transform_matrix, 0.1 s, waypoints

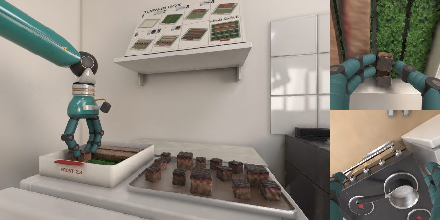R 389 -204 1169, 0 0 -100, 0 100 0, 126, tips 0 -75 146, 12 74 147, -12 74 147. L 314 545 898, 0 0 -100, -89 -45 0, 29, tips 0 24 145, 12 -22 146, -12 -22 146. Base. Head 46 0. Camera 162 65 1007, 70 72 0, 72 -70 0
right matrix: -1.000 0.003 0.003 0.389 0.003 1.000 0.003 -0.204 -0.003 0.003 -1.000 1.169; gripper: 0.126; thumb: 0.000 -0.075 0.146; index: 0.012 0.074 0.147; middle: -0.012 0.074 0.147
left matrix: 0.448 -0.894 0.000 0.314 -0.894 -0.448 -0.003 0.545 0.003 0.002 -1.000 0.898; gripper: 0.029; thumb: 0.000 0.024 0.145; index: 0.012 -0.022 0.146; middle: -0.012 -0.022 0.146
base: 0.000 0.000 0.000
head: 0.801 0.000

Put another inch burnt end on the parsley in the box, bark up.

right matrix: -1.000 0.002 0.000 0.389 0.002 1.000 0.001 -0.205 0.000 0.001 -1.000 1.169
left matrix: 0.461 -0.887 -0.005 0.317 -0.887 -0.461 0.002 0.544 -0.004 0.004 -1.000 0.912; gripper: 0.033; thumb: 0.000 0.026 0.145; index: 0.012 -0.024 0.146; middle: -0.012 -0.025 0.146
head: 0.801 0.002
